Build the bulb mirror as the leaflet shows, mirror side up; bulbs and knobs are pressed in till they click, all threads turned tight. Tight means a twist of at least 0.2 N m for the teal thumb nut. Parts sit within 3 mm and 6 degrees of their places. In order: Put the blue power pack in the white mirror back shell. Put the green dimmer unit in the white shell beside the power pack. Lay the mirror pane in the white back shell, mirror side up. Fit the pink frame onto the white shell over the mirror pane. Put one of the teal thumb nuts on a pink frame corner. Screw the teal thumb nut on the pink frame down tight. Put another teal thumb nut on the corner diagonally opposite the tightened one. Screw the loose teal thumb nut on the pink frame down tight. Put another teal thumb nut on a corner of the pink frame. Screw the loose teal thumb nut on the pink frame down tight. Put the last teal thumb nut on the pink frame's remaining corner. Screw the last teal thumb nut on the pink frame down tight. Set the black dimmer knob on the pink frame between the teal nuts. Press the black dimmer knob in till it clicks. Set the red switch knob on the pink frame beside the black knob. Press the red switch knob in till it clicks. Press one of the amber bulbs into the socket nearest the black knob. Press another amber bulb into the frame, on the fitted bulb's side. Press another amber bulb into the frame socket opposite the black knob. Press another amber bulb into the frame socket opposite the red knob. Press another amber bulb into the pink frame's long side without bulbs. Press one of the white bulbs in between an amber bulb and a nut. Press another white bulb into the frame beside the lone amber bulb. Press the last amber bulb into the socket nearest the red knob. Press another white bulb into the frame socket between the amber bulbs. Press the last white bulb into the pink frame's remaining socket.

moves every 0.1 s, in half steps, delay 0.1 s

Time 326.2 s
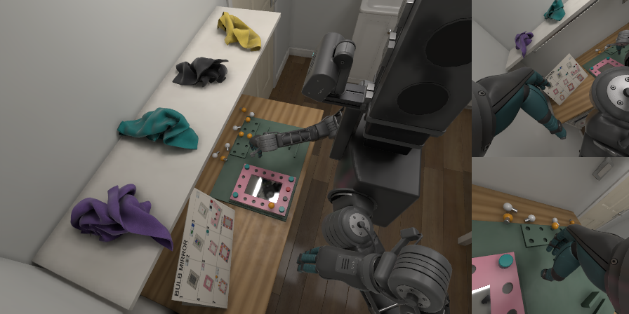C557 R498789444501600500458500591042t515518624i524575625m506575625r490540566e594759452 L538668280500600500593500464096t515512623i521394624m504394625r487393622e584697230

R477506625501512502500e490480538
R481504600501510502500
R486504573502508499500
R492502537
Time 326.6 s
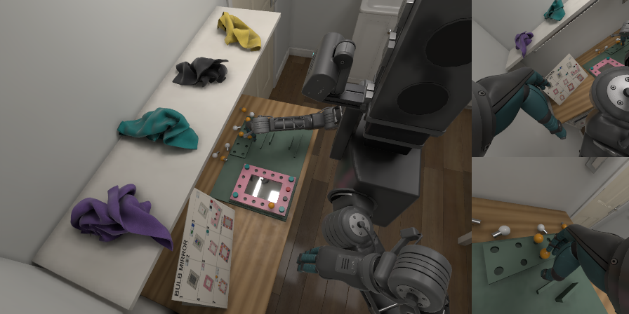C557 R493790473500600500467500594042t515518624i524575625m506575625r490540566e592755460 L538668280500600500593500464096t515512623i521394624m504394625r487393622e584697231

hold
R502500499501500502500
hold
R500500500
